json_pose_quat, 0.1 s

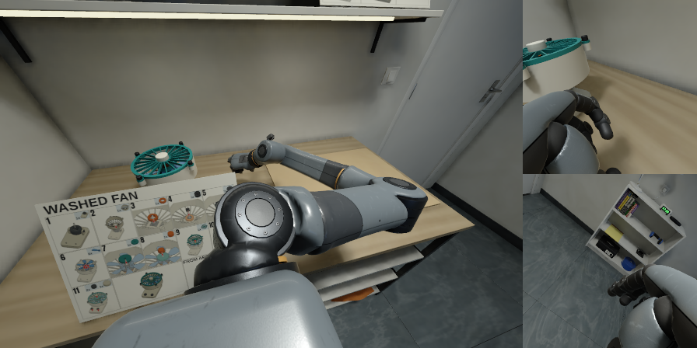R 436 -268 267, -1 0 -100, 100 1 -1, 96, tips 17 -13 122, 29 106 123, 6 107 125, -18 107 121. L 133 680 87, 5 45 -89, 94 -33 -11, 19, tips 17 -22 108, 26 -70 109, 6 -44 74, -13 -40 66. Base. Head 76 40. Camera 71 82 546, 19 75 -64, 97 -24 0
{"right": {"position": [0.436, -0.268, 0.267], "rotation": [0.001, -0.705, -0.709, 0.003], "gripper": 0.096, "thumb": [0.017, -0.013, 0.122], "index": [0.029, 0.106, 0.123], "middle": [0.006, 0.107, 0.125], "ring": [-0.018, 0.107, 0.121]}, "left": {"position": [0.133, 0.680, 0.087], "rotation": [0.177, -0.800, -0.553, -0.154], "gripper": 0.019, "thumb": [0.017, -0.022, 0.108], "index": [0.026, -0.070, 0.109], "middle": [0.006, -0.044, 0.074], "ring": [-0.013, -0.040, 0.066]}, "base": [0.000, 0.000, 0.000], "head": [1.327, 0.691]}

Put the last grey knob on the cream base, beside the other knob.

{"right": {"position": [0.436, -0.267, 0.267], "index": [0.029, 0.106, 0.124]}, "left": {"position": [0.185, 0.689, 0.089], "rotation": [0.145, -0.872, -0.427, -0.191], "index": [0.026, -0.071, 0.109], "middle": [0.006, -0.044, 0.075]}}
